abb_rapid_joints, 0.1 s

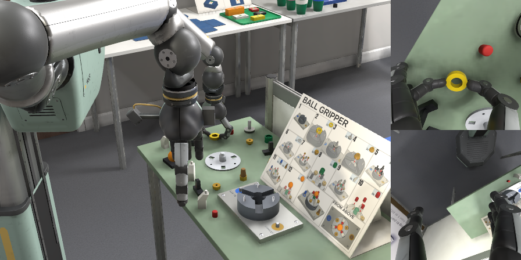R joints 152 61 -131 138 -81 29 69, 361 -301 395, 0 0 -100, 0 100 0, 126, tips 0 -75 145, 23 74 147, 0 74 147, -23 74 147. L joints 79 72 -125 83 -44 1 -102, 392 552 7, -1 0 -100, 91 -42 -1, 35, tips 0 28 129, 23 -92 137, 0 -24 130, -23 -92 137. Torso joints 810. Base. Camera 440 -1092 897, -6 88 -46, 100 5 -4
T_ROB_R: MoveAbsJ [151.5,61.3,-131.1,138.0,-81.2,28.8,68.8], vmax, fine, tool0;
T_ROB_R: g_MoveTo 126.1;
T_ROB_R: Set_thumb [0.0,-75.3,145.1];
T_ROB_R: Set_index [23.0,73.7,146.7];
T_ROB_R: Set_middle [0.0,73.7,146.7];
T_ROB_R: Set_ring [-23.0,73.6,146.7];
T_ROB_L: MoveAbsJ [78.6,72.2,-125.3,83.4,-44.2,1.5,-102.2], vmax, fine, tool0;
T_ROB_L: g_MoveTo 34.9;
T_ROB_L: Set_thumb [0.0,28.2,128.7];
T_ROB_L: Set_index [23.0,-92.0,137.1];
T_ROB_L: Set_middle [0.0,-24.4,130.5];
T_ROB_L: Set_ring [-23.0,-91.8,137.3];
Set_torso [809.6];
Set_base [0.0,0.0,0.0];

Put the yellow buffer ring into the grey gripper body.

T_ROB_R: MoveAbsJ [151.6,61.4,-131.1,138.1,-81.2,28.8,68.8], vmax, fine, tool0;
T_ROB_R: Set_index [23.0,73.6,146.8];
T_ROB_L: MoveAbsJ [82.8,75.7,-123.6,87.9,-49.5,-0.1,-102.5], vmax, fine, tool0;
T_ROB_L: g_MoveTo 20.4;
T_ROB_L: Set_thumb [0.0,26.4,128.0];
T_ROB_L: Set_index [23.0,-90.3,138.2];
T_ROB_L: Set_middle [0.0,-21.0,129.5];
T_ROB_L: Set_ring [-23.0,-90.1,138.3];
